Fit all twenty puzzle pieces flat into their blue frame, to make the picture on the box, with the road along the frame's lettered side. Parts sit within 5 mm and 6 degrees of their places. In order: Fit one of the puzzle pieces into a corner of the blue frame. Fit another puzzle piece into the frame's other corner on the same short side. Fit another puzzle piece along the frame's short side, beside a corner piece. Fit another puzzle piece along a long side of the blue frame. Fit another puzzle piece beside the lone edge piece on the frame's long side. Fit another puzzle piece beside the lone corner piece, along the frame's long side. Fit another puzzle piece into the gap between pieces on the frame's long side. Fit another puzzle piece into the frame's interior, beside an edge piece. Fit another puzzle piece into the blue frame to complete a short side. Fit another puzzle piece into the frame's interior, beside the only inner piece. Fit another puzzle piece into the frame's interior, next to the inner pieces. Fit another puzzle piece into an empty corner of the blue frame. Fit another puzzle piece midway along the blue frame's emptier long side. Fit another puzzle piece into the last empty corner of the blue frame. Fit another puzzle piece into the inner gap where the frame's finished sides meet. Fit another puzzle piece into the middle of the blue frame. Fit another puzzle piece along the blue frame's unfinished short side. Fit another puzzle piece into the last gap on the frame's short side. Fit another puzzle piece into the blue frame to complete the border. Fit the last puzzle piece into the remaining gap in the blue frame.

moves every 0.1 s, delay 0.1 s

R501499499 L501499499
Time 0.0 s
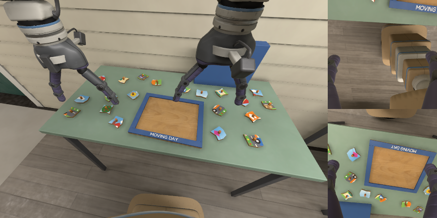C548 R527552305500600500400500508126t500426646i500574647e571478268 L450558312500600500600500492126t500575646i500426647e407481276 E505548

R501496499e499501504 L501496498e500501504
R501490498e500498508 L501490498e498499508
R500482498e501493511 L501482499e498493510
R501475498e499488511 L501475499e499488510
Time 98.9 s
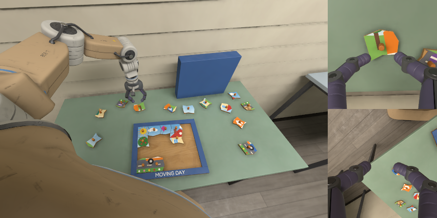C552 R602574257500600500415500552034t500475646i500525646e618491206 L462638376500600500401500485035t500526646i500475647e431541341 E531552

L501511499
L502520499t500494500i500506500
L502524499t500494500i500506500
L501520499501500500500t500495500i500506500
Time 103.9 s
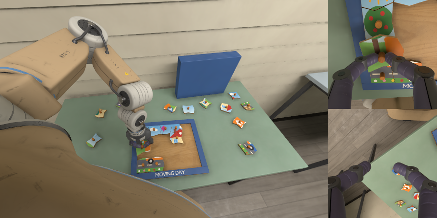C552 R602574257500600500415500552034t500475646i500525646e617491206 L477638306500600500600500504007t500511646i500487647e447539342 E531552

L500504493500508500500
hold
hold
hold
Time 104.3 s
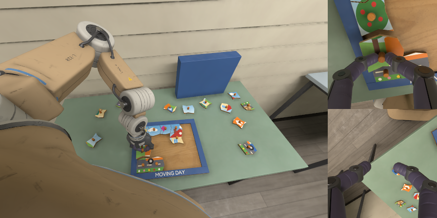C552 R602574257500600500415500552034t500475646i500525646e617491206 L477640304499600500600501493007t500511646i500487647e451542341 E531552

hold
L500499500
hold
L499499500
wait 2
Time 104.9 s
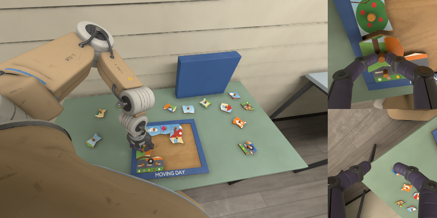C552 R602574257500600500415500552034t500475646i500525646e617491206 L477640304500600500600500494007t500511646i500487647e451542341 E531552

Lt500496498i500509496
L500500499e502498500
L500503500
L499504500
L499505500
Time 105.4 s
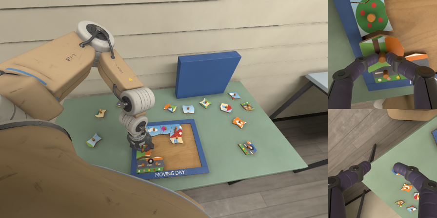C552 R602574257500600500415500552034t500475646i500525646e617491206 L477640304500600500600500494007t500512646i500488647e451542341 E531552

L499505500
L499505500501499499500
L499505499
L499505499
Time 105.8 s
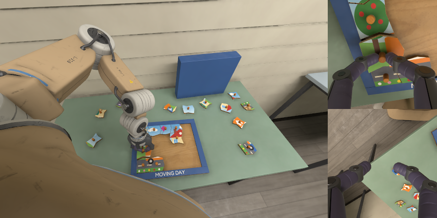C552 R602575257500600500415500552034t500475646i500525646e617491206 L477643305500600500600500494007t500512646i500488647e450544341 E531552

L500505499
L500505499
L499505499
L498504499
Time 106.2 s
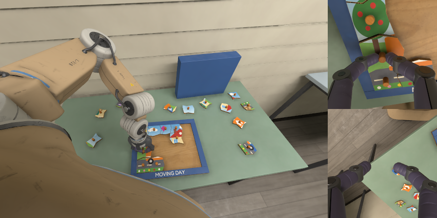C552 R602574257500600500415500552034t500475646i500525646e617491206 L477646304500600500600500495007t500512646i500488647e450546341 E531552

L498503499
hold
hold
L500500500t500496499i500506498
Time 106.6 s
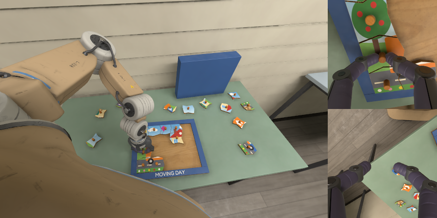C552 R602575257500600500415500552034t500475646i500525646e617491206 L477647305500600500600500495007t500512646i500488646e450548340 E531552

Lt500499500i500502500
L499499499t500501500i500499500
Lt500503500i500497500
Lt500505500i500495500
Lt500514499i500487499
Lt500511500i500489500
Lt500507500i500493500
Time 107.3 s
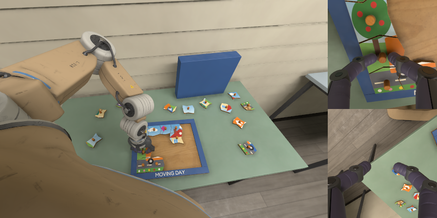C552 R602575257500600500415500552034t500475646i500525646e617491206 L477647304500600500600500495020t500519646i500482647e450548340 E531552

Lt500501500
L500499500
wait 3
L499498499
L499497499
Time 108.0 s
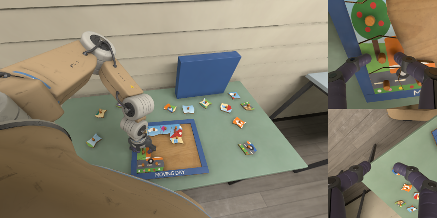C552 R602574257500600500415500552034t500475646i500525646e617491206 L477647305500600500600500495034t500526646i500475647e450548340 E531552

L499491499
L498485500500499500500
L493479502500496500500
L484477507500491501500
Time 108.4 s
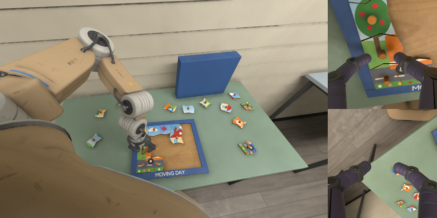C552 R602575257500600500415500552034t500475646i500525646e617491206 L476643305500600500600500496034t500526646i500475647e449545341 E531552

L469483514499482501500e451490501
L454493519499474500500
L444499521500469500500e410504484
L441499520501468500500e411502471
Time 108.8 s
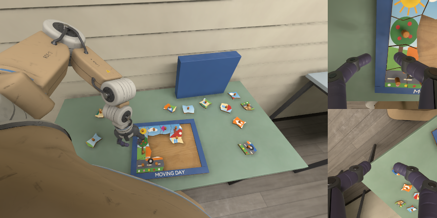C552 R602574257500600500415500552034t500475646i500525646e617491206 L462638311500600500597500524034t500526646i500475647e430541341 E531552

L439499518500467501500
L439499515500467501500
L439499513501466501500
L438498510501466500500
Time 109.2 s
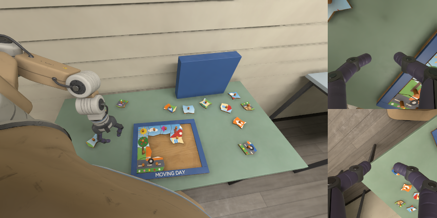C552 R602574257500600500415500552034t500475646i500525646e618491206 L438638318500600499576501565034t500526646i500475647e396541325 E531552

L440498507501468500500
L443499504500470501500
L456499502500477501500e481503460
L473499500501486501500
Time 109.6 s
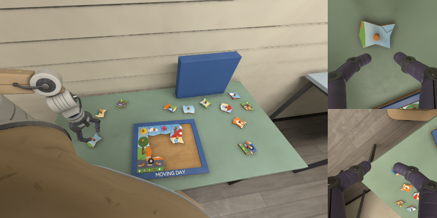C552 R602574257500600500415500552034t500475646i500525646e618491206 L414638322500600499540501592034t500526646i500475647e376539301 E531552

L488499499501493501500
hold
L500498500
hold
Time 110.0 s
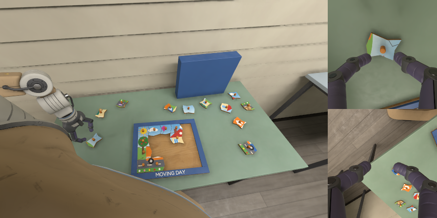C552 R602574257500600500415500552034t500475646i500525646e618491206 L409638322500600500532500595034t500526646i500475647e373540294 E531552

L501500499t500495500i500505500
L503510498
L505520498t500495500i500505500
L504523498t500495500i500505500e508498520
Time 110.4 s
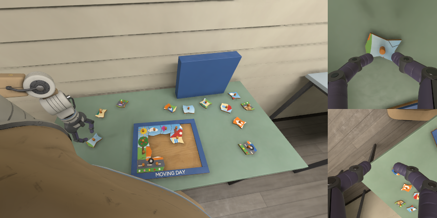C552 R602574257500600500415500552034t500475646i500525646e618491206 L410641322499600500532500595025t500521646i500479647e374540295 E531552

L502520498t500495500i500505500e508497518
L501513498t500495500i500505500e506498513
L501506498t500495500i500505500
Lt500495500i500505500
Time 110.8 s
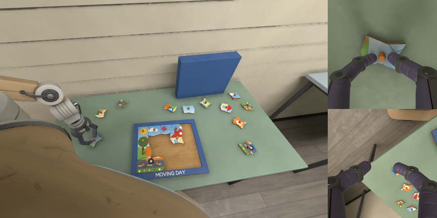C552 R602575257500600500415500552034t500475646i500525646e618491206 L411649321499600500532500595014t500515646i500485647e377540302 E531552

Lt500495500i500505500
L500499499t500499500i500501500
Lt500497498i500506497
Lt500496498i500507497
Lt500495498i500508497
hold
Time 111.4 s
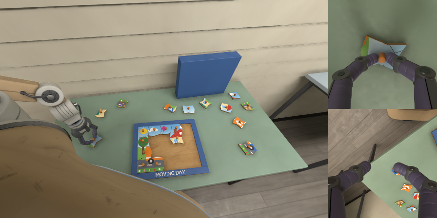C552 R602574257500600500415500552034t500475646i500525646e618491206 L411649321500600500532500595008t500512646i500488646e377540303 E531552

hold
hold
hold
L501498498
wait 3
L501493499
L502486499
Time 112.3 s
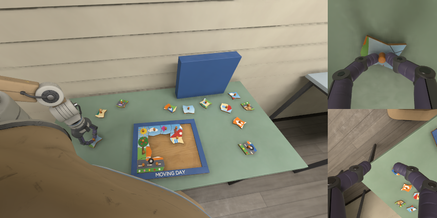C552 R602574257500600500415500552034t500475646i500525646e618491206 L411649321500600500532500595008t500512646i500488646e377540303 E531552

L509478499500498499500
L519475499500496499500
L538478499500492500500
L555483499500487500500
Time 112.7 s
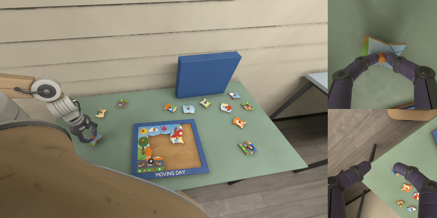C552 R602574257500600500415500552034t500475646i500525646e618491206 L415642321501600500529500596008t500512646i500488646e376539301 E531552

L565490499500485500500
L569495499499484500500
L568498499499484500500
L569498498500483500500
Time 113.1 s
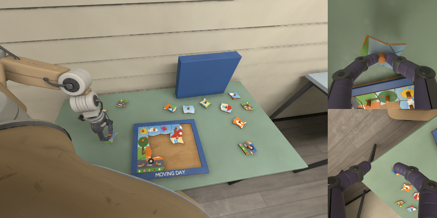C552 R602575257500600500415500552034t500475646i500525646e618491206 L439638321500600501510499599008t500512646i500488646e393541323 E531552

L568498497500484500500e577504538
L569498498500484499500e578501527
L569498499500484499500
L570498499500484499500
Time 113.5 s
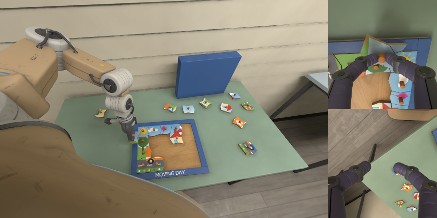C552 R602574257500600500415500552034t500475646i500525646e618491206 L467637321500600500488500599008t500512646i500488646e424543339 E531552

L566499498500484500500
L563499498500485499500e562494496
L548502498500489499500e547493494
L529504499500493499500
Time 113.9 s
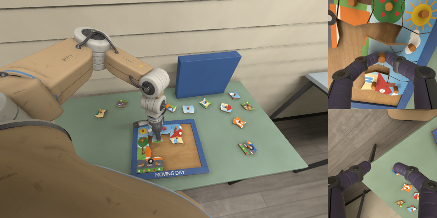C552 R602574257500600500415500552034t500475646i500525646e617491206 L495638321500600500466500594008t500512646i500488646e452544340 E531552

L512504499
hold
L499499500
hold
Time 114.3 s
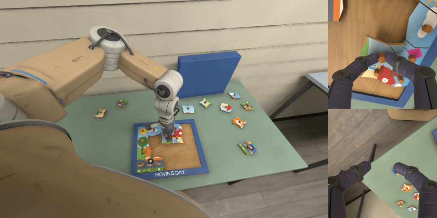C552 R602574257500600500415500552034t500475646i500525646e617491206 L503639321500600500460500592008t500512646i500488646e460543339 E531552

hold
hold
L498499500
hold
L498499500
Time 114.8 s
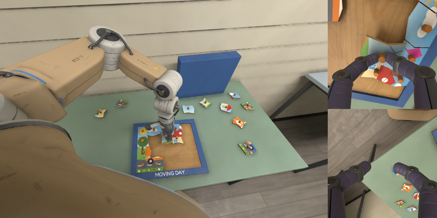C552 R602574257500600500415500552034t500475646i500525646e617491206 L503639321501600500460500592008t500512646i500488646e460543339 E531552

hold
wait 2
L499501499
L499504499
L499505499
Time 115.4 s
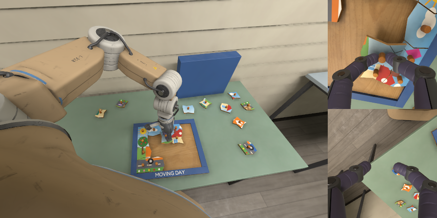C552 R602574257500600500415500552034t500475646i500525646e617491206 L503639321501600500460500592008t500512646i500488646e459544339 E531552

L498505500
L498505500501500501500
L499505500
L500504499
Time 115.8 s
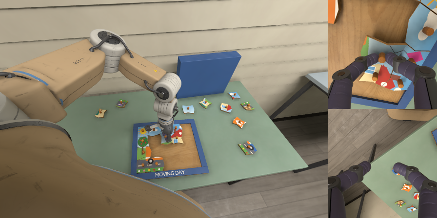C552 R602574257500600500415500552034t500475646i500525646e617491206 L502642321500600500460500592008t500512646i500488646e460545339 E531552

L499504499
L498505499
L499505500
L500504501
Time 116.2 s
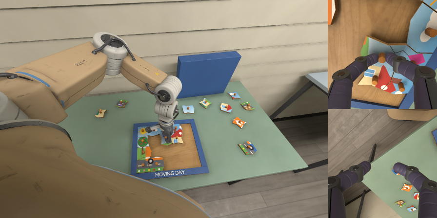C552 R602574257500600500415500552034t500475646i500525646e617491206 L502645321499600501460499592008t500512646i500488646e461547338 E531552

L500504501
L500503501
L499502500
hold
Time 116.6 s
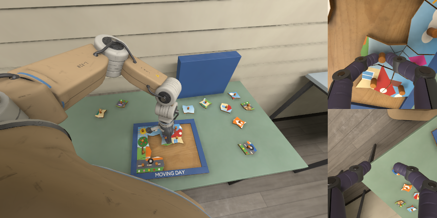C552 R602574257500600500415500552034t500475646i500525646e617491206 L503647322499600501460499592008t500512646i500488646e461548338 E531552

hold
L499499499t500496499i500505498
Lt500499499i500502499
Lt500501500i500499500
Lt500503500i500497500
Lt500505500i500495500
Lt500513500i500488500
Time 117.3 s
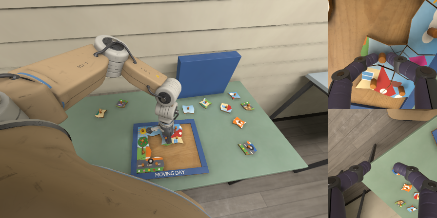C552 R602574257500600500415500552034t500475646i500525646e617491206 L503647321499600501460499592011t500514646i500486647e461549338 E531552

Lt500511500
Lt500507500i500493500
hold
hold
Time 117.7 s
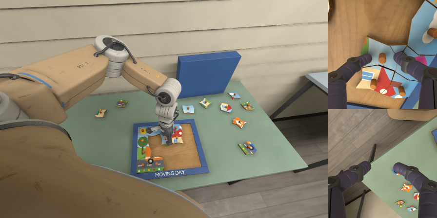C552 R602574257500600500415500552034t500475646i500525646e617491206 L503647321499600501460499592033t500526646i500476647e461549338 E531552

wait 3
L499498500
L499497499
L499492499
L498485500
L492478503499497499500
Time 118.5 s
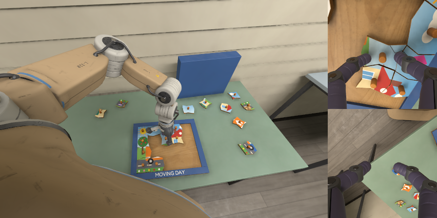C552 R602574257500600500415500552034t500475646i500525646e617491206 L503646321499600501460499592034t500526646i500475647e461548338 E531552

L483476507499493499500
L466483514499487500500
L450492521500480500500
L440498526500476500500e438496502
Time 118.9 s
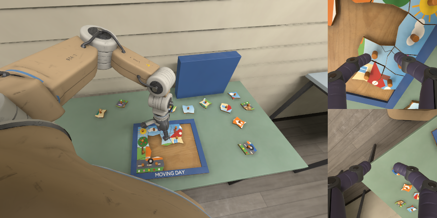C552 R602574257500600500415500552034t500475646i500525646e617491206 L495638325500600500451500587034t500526646i500475647e451543341 E531552

L436499528500475500500e434495496
L437499527499475500500e436496490
L436500527500475500500e439495485
L436500527500475501500
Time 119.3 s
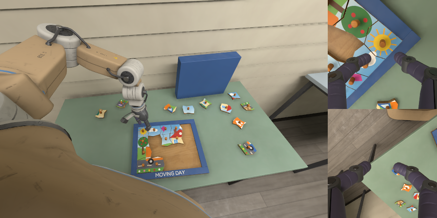C552 R602575257500600500415500552034t500475646i500525646e618491206 L471638336501600500424501565034t500526646i500475647e425542339 E531552

L437498527500475501500
L436499527500474501500
L437499527500474500500
L437499526500475500500
